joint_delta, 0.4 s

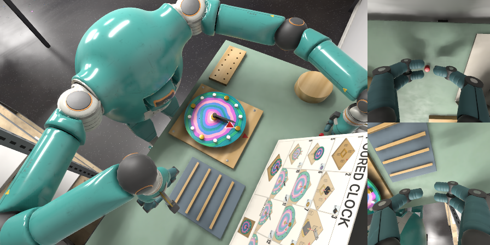R joints 102 87 -51 128 -70 99 -21, 388 -239 975, 1 1 -100, -1 -100 -1, 20, tips 0 -19 129, 12 18 131, -12 17 130. L joints 102 51 -58 56 -100 98 -54, 660 258 871, 0 1 -100, 16 -99 -1, 16, tips 0 17 129, 12 -16 131, -12 -16 131. Torso joints 387. Base. Camera 531 -219 1594, -35 25 -90, 74 67 -10

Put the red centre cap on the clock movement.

Rt500499501i500500500m500500500 L483522505557507502531499t500500500i500500500m500500500 B500500500
